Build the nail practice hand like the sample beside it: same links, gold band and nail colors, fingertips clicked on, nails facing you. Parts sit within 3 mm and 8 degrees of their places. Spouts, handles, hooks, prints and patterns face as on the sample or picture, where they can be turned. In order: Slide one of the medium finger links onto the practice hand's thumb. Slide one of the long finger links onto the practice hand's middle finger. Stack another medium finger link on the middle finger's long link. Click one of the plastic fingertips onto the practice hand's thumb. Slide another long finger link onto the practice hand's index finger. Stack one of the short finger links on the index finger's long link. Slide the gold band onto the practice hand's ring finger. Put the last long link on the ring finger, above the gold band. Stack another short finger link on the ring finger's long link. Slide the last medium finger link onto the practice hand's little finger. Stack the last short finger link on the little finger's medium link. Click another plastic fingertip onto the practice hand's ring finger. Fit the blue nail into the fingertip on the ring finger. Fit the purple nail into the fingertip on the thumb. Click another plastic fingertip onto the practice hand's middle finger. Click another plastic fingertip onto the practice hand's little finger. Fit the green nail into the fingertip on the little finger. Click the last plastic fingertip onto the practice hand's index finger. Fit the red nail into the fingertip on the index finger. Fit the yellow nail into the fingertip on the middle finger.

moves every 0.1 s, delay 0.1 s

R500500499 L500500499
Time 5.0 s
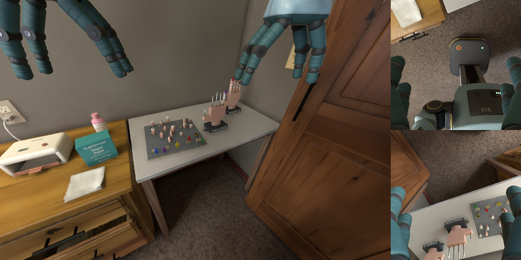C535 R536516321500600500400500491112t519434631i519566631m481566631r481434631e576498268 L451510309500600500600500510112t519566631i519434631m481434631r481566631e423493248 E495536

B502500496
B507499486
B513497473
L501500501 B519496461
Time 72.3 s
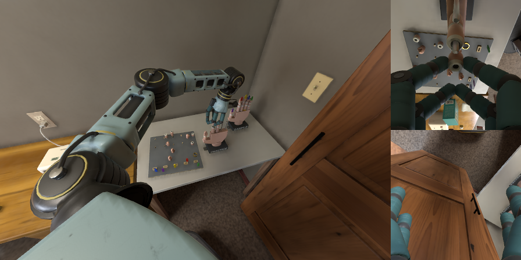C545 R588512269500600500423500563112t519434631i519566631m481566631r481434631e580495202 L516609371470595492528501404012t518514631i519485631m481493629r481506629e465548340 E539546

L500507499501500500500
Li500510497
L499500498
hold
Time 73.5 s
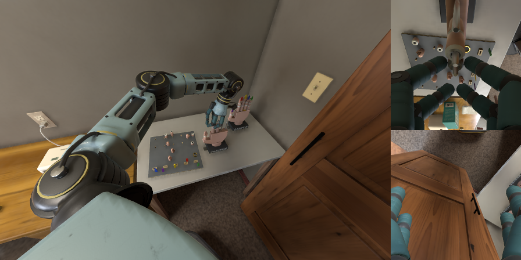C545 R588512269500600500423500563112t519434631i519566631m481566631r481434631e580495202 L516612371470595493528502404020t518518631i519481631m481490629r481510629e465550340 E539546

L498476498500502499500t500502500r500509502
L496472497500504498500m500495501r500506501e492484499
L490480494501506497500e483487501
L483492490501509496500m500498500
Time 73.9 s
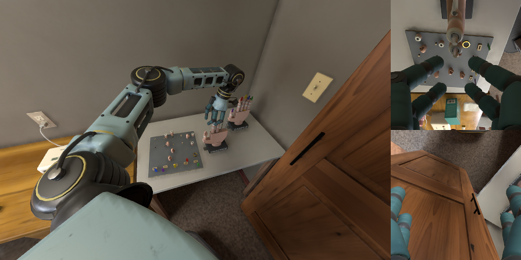C545 R588512269499600500423500563112t519434631i519566631m481566631r481434631e580495202 L516604371471596494525502403027t518522631i519478631m481480631r481520631e463546340 E539546

L474508486501513493500
L467521483500517491500
L464528481500519490500
L463531481499520489500
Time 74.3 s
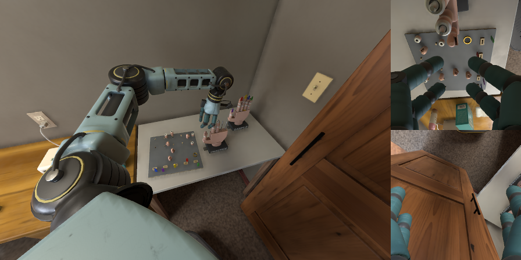C545 R588512269499600500423500563112t519434631i519566631m481566631r481434631e580495202 L507608367479598500509502400027t518521631i519478631m481479631r481521631e449546340 E539546

L465534481499521489500
L467535482498520489500
L474536485498517491500
L482538490498512494500
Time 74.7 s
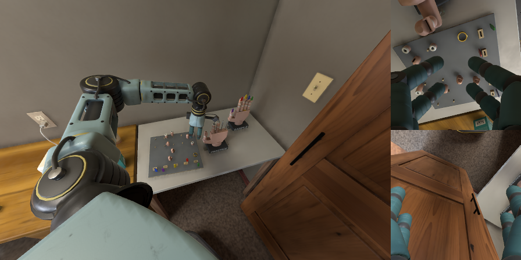C545 R588512269499600500423500563112t519434631i519566631m481566631r481434631e580495202 L495620361492600502484501401027t518521631i519478631m481479631r481521631e430551337 E539546

L490545494499507497500
L496553497
L499558499
L500558499e516514506
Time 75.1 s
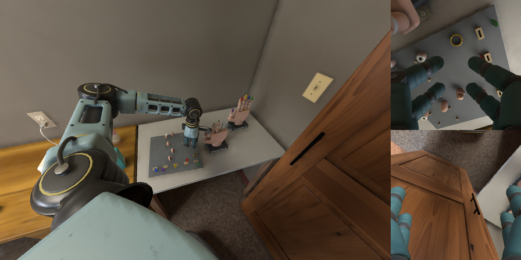C545 R588512269500600500423500563112t519434631i519566631m481566631r481434631e580495202 L492637359496600501476500403027t518521631i519478631m481479631r481521631e425556335 E539546

L500549499e517512506
L500536499
L500520499
hold
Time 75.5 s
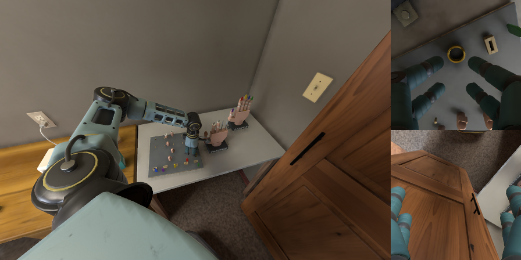C545 R588512269500600500423500563112t519434631i519566631m481566631r481434631e580495202 L492653359496600501476500403027t518521631i519478631m481479631r481521631e430560337 E539546

hold
hold
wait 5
L500503499t500497499i500504499m500503499r500496499
L500506499t500489497i500516495m500515495r500484495
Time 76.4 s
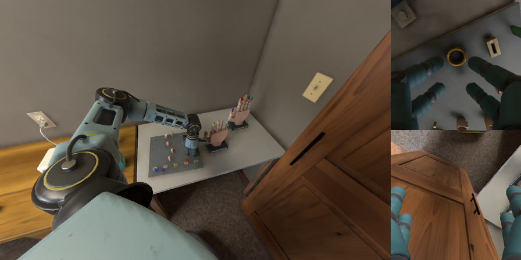C545 R588512269500600500423500563112t519434631i519566631m481566631r481434631e580495202 L492654359497600501476500403027t518521631i519478631m481479631r481521631e431561337 E539546

L500506499t500496499i500506499m500505499r500494499
Lt500489496i500518493m500517494r500483493
Lt500503502i500495503m500495503r500506503
Li500494503
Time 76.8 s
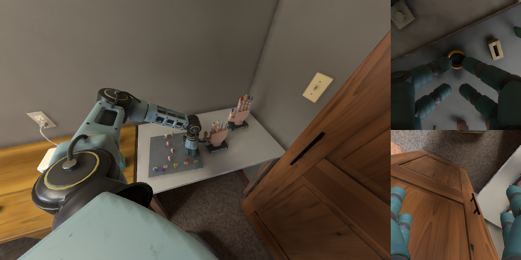C545 R588512269500600500423500563112t519434631i519566631m481566631r481434631e580495202 L492656359497600501476500403009t518514629i519489629m481488628r481511628e432561337 E539546

Li500490504r500510504
Lt500503501i500492503
L500500499499500500500i500495501
L500500499t500495500i500505500m500505500r500495500
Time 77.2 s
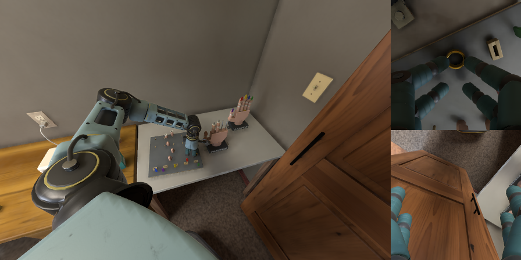C545 R588512269500600500423500563112t519434631i519566631m481566631r481434631e580495203 L492656359497600501476501403017t518517631i519484631m481483631r481517631e432561337 E539546

L500501499i500506500r500495500
Lt500495500r500495500
Lt500501500i500500499m500505500r500495500
Lt500501500i500499499m500505500r500495500
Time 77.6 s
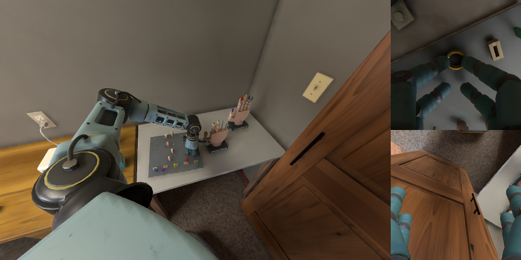C545 R588512269500600500423500563112t519434631i519566631m481566631r481434631e580495202 L492656359497600500476500403012t518514631i519485632m481487631r481513631e432562337 E539546

Lm500505500r500495500
Lm500505500r500495500
Lm500505500r500495500
Lt500496498i500505498m500504498r500496498
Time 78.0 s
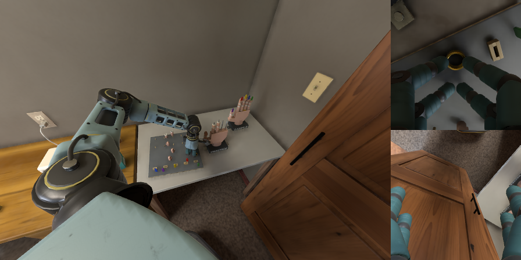C545 R588512269500600500423500563112t519434631i519566631m481566631r481434631e580495202 L492656359497600500476500403015t518515631i519484631m481492631r481508631e432562337 E539546

Lt500493497i500509497m500507496r500493496
Lt500494498
Lt500494499i500509498m500508496r500492496
Lt500495499i500508498m500509496r500491496
Lt500494498i500509497m500510495r500490495
L499500499i500511496m500511495r500489495
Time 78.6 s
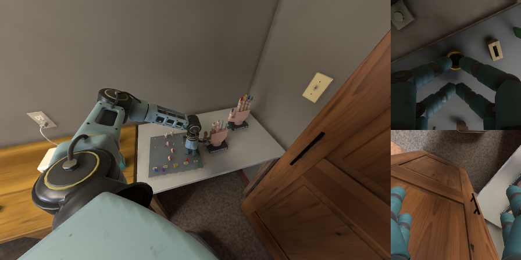C545 R588512269500600500423500563112t519434631i519566631m481566631r481434631e580495203 L492656359497600500476500403007t518511630i519488630m481494630r481506630e432562337 E539546

L499498499t500493497
L500491499
L500481499
L500467499
L500452499
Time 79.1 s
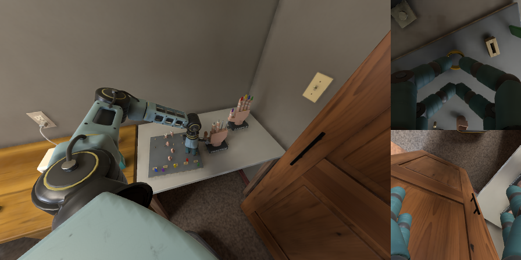C545 R588512269500600500423500563112t519434631i519566631m481566631r481434631e580495202 L492652359497600500476500403007t518511630i519488631m481494630r481506630e431561337 E539546

L500443499
L500439499
L501443499500495500500
L504452499500485500500
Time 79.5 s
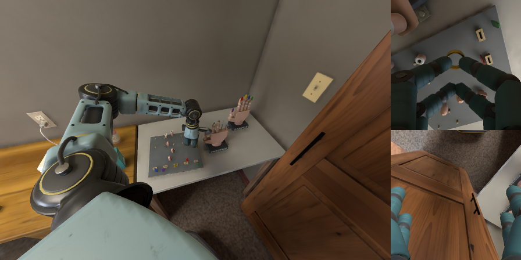C545 R588512269500600500423500563112t519434631i519566631m481566631r481434631e580495202 L492633359497600501476500403007t518511630i519488631m481494630r481506630e425556335 E539546

L508462498500473501500e506489502
L512471498499462501500e509489504
L514476499499456501500
L516479499500454500500
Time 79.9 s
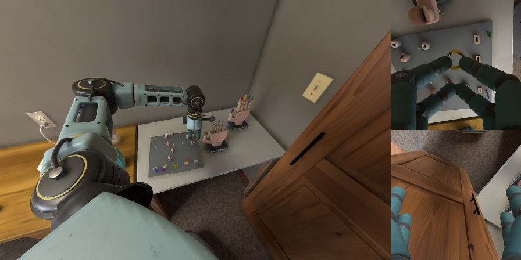C545 R588512269500600500423500563112t519434631i519566631m481566631r481434631e580495202 L495620359497600499510500400007t518511630i519488631m481494630r481506630e425552335 E539546

L518480499500453500500
L518480500500453500500
L520480501500453500500
L521481502500453500500e520492506
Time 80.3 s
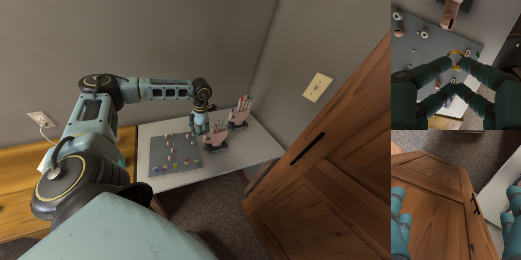C545 R588512269500600500423500563112t519434631i519566631m481566631r481434631e580495202 L501613359497600497562500421007t518511630i519488631m481494630r481506630e430550337 E539546

L522481502500453500500e519490505
L522481503500453500500
L522481504500453500500
L523481505500453500500
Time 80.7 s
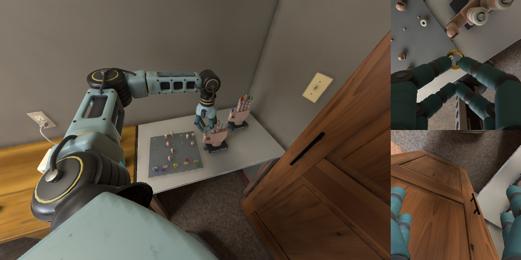C545 R588512269500600500423500563112t519434631i519566631m481566631r481434631e580495202 L509607360499600496594500467007t518511630i519488631m481494630r481506630e436547338 E539546

L523481506500453500500
L524482507500453500500
L524483509500453500500
L525484511500453500500e527490501
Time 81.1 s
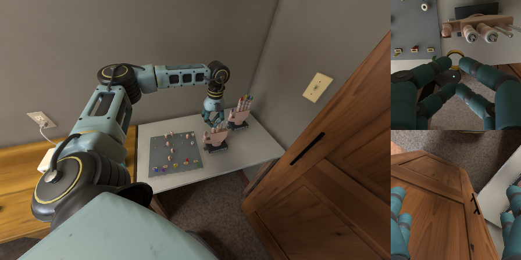C545 R588512269500600500423500563112t519434631i519566631m481566631r481434631e580495202 L517601363500600495597501523007t518511630i519488631m481494630r481506630e443545340 E539546

L525487512500454500500
L526490513500454500500
L526494514500453500500
L527496516501453500500
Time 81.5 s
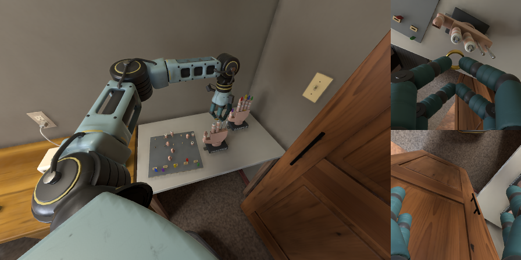C545 R588512269500600500423500563112t519434631i519566631m481566631r481434631e580495202 L526597368502600496570501571007t518511630i519488631m481494630r481506630e453542340 E539546

L526499516501458500500
L524501514501468500500
L518502510500479500500
L510501505
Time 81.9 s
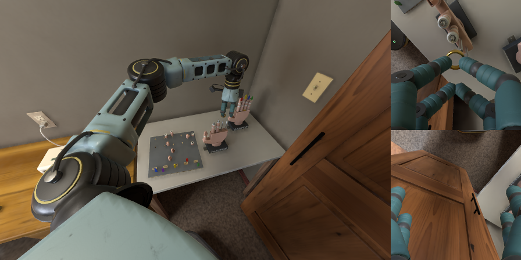C545 R588512269500600500423500563112t519434631i519566631m481566631r481434631e580495202 L535597373503600497530501595007t518511630i519488631m481494630r481506630e464542339 E539546

hold
hold
L499499499501500500500
hold
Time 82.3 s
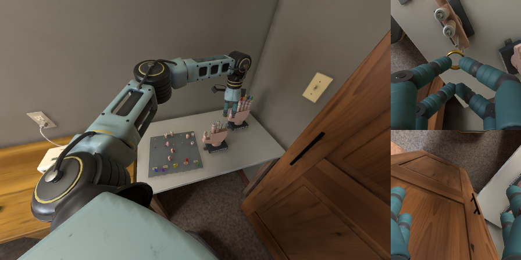C545 R588512268500600500423500563112t519434631i519566631m481566631r481434631e580495202 L537597375504600498524502597007t518511630i519488631m481494630r481506630e468542338 E539546

hold
L499507499
L498513500500500501500
L497519500501500502500
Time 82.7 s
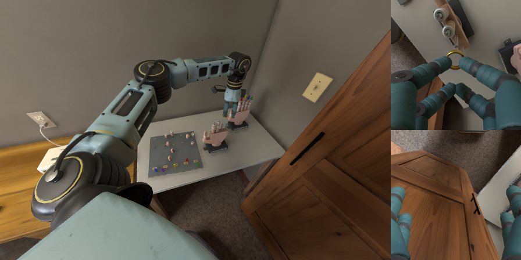C545 R588512269499600500423500563112t519434631i519566631m481566631r481434631e580495202 L537598375503600498524501597007t518511630i519488631m481494630r481506630e467542339 E539546

L497519501501500503500
L497518500
L498517499
L498520499
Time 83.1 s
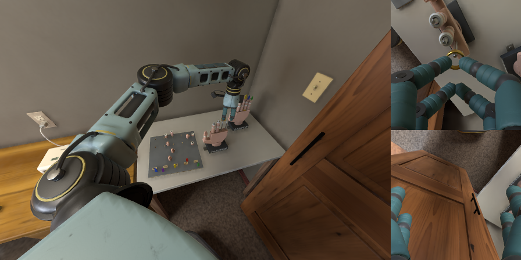C545 R588512269500600500423500563112t519434631i519566631m481566631r481434631e580495202 L536605375500600499524501597007t518511630i519488631m481494630r481506630e468545339 E539546

L499524499
L499529499
L499531498
L499530498
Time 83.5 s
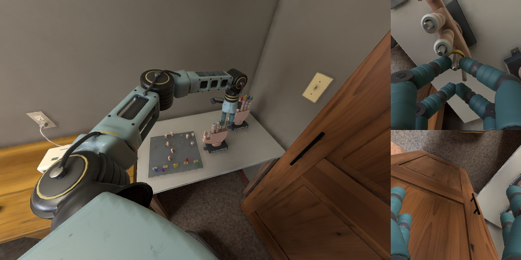C545 R588512269500600500423500563112t519434631i519566631m481566631r481434631e580495202 L536614375500600499524501597007t518511630i519488631m481494630r481506630e469548339 E539546

L499526498
L499518499
L499511499
hold
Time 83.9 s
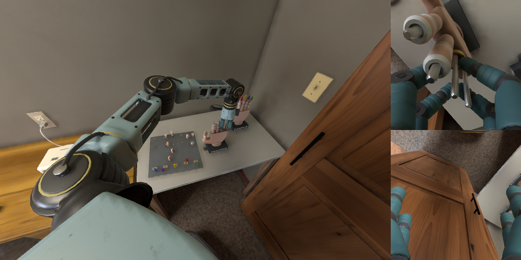C545 R588512269500600500423500563112t519434631i519566631m481566631r481434631e580495202 L536622375500600499524501597007t518511630i519488631m481494630r481506630e469553339 E539546

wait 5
L499500498
hold
hold
hold
L499498499i500510495r500490495
L499497499t500498499i500506497m500505497r500496497
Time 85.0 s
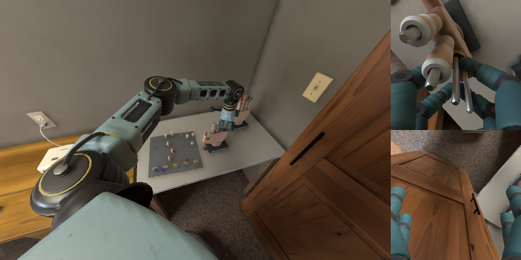C545 R588512269500600500423500563112t519434631i519566631m481566631r481434631e580495202 L536623375500600499524501597007t518511630i519488631m481494630r481506630e469553339 E539546

Lt500505500i500498499m500493500r500507500
L499497499t500510501i500492501m500485501r500515501
L499492499t500510501i500489501m500485501
L499483499i500492501r500511501
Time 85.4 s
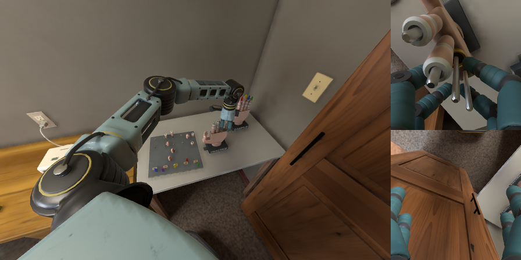C545 R588512269500600500423500563112t519434631i519566631m481566631r481434631e580495202 L536623375500600499524501597016t518517631i519485630m481486631r481514630e469553339 E539546

L499468499
L499456499e500479499
L499448498
L498448498500499500500
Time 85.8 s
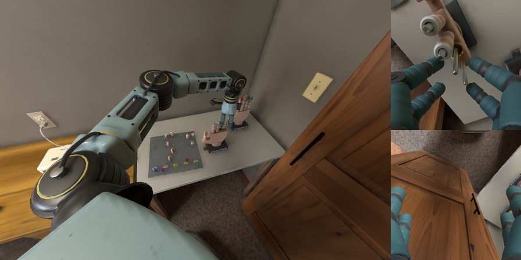C545 R588512269500600500423500563112t519434631i519566631m481566631r481434631e580495202 L536612375501600499524501597026t518521631i519479631m481479631r481521631e468549339 E539546

L494460500
L487474503499498500500
L473487507499496499500
L461495511500494499500
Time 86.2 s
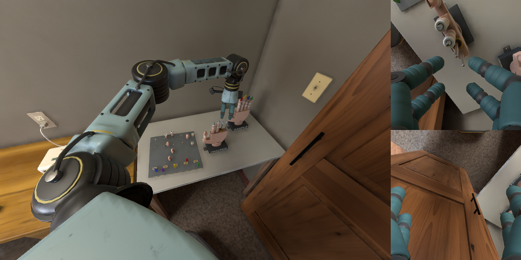C545 R588513269499600500423500563112t519434631i519566631m481566631r481434631e580495202 L533599376501600499523501597026t518522631i519479631m481478631r481521631e466543339 E539546

L454500513500492499500
L453505513500492499500
L454514513500491499500
L453525513500490499500
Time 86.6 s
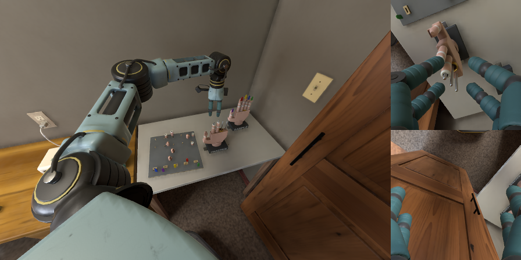C545 R588513269499600500423500563112t519434631i519566631m481566631r481434631e580495202 L518599380503600499514501599026t518522631i519479631m481478631r481521631e453543340 E539546

L451534514500489499500
L449538515500489499500
L447540515500489499500
L447540514500489498500
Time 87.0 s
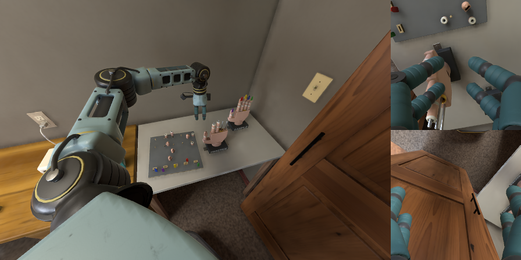C545 R588513269499600500423500563112t519434631i519566631m481566631r481434631e580495202 L501611386504600499501501600026t518522631i519479631m481478631r481521631e440547339 E539546

L448540514501488498500
L448541514501488499500
L448541515501488499500
L448541515501489499500
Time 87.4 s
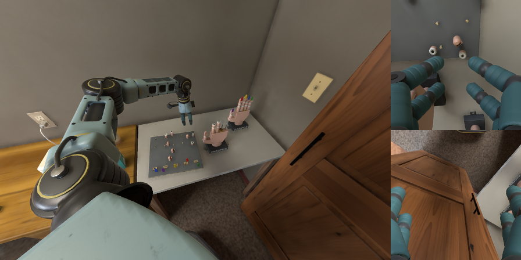C545 R588513269500600500423500563112t519434631i519566631m481566631r481434631e580495202 L483626392507600500487501599026t518522631i519479631m481478631r481521631e429553336 E539546

L451541514501489499500e489510495
L455540512501490499500e494508496
L467535508501493499500e500509500
L480528504
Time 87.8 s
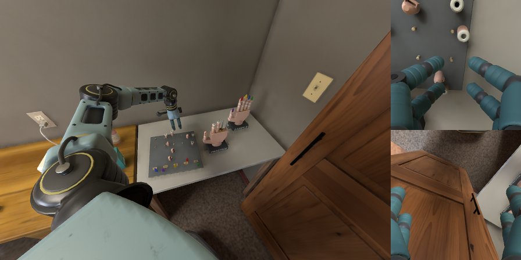C545 R588512269500600500423500563112t519434631i519566631m481566631r481434631e580495202 L467640397508600501474501597026t518522631i519479631m481478631r481521631e425557334 E539546

L491517501
hold
hold
hold
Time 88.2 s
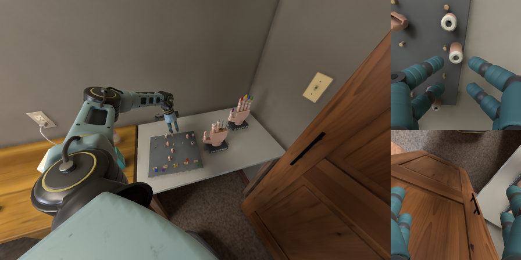C545 R588512269500600500423500563112t519434631i519566631m481566631r481434631e580495202 L463646398509600502472500596026t518522631i519479631m481478631r481521631e425559335 E539546

hold
hold
hold
L502498499
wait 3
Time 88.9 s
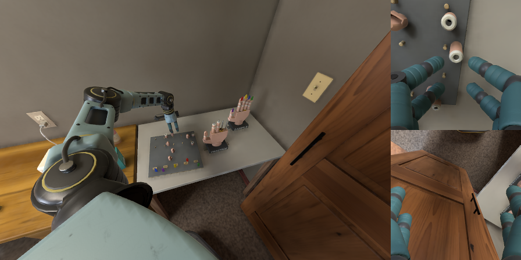C545 R588512269500600500423500563112t519434631i519566631m481566631r481434631e580495202 L463646398509600502472500596026t518522631i519479631m481478631r481521631e426559335 E539546

L500499498
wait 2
L500504499
L500509499501499500500
L500512499
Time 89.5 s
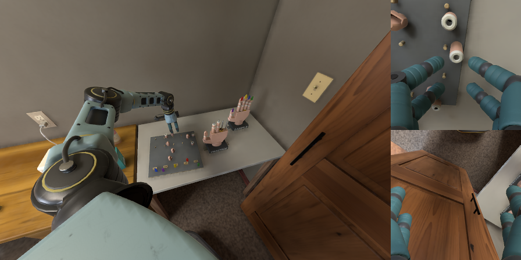C545 R588512269500600500423500563112t519434631i519566631m481566631r481434631e580495202 L463647398509600502472500596026t518522631i519479631m481478631r481521631e426559335 E539546

L500511499
L499507499
hold
L500500498
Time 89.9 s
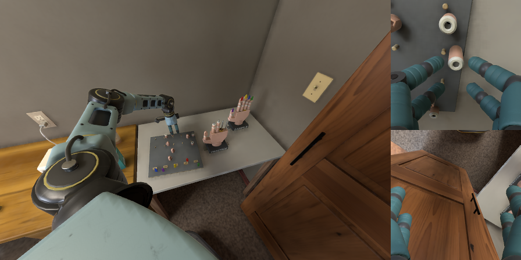C545 R588512269500600500423500563112t519434631i519566631m481566631r481434631e580495202 L463651398509600503472500596026t518522631i519479631m481478631r481521631e427560335 E539546

hold
hold
hold
L500500499t500495500i500504500m500505500r500495500
L500501499
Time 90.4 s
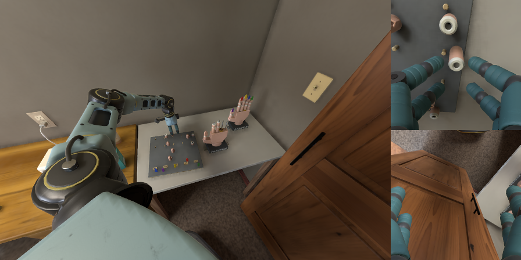C545 R588512269500600500423500563112t519434631i519566631m481566631r481434631e580495202 L463651398509600503472500596026t518521631i519479631m481478631r481521631e427561335 E539546

Lt500495500i500504500m500505500r500495500
Lt500495500i500504500m500505500r500495500
Lt500496500i500504500m500505500r500496500
Lt500499500i500501500m500501500r500499500
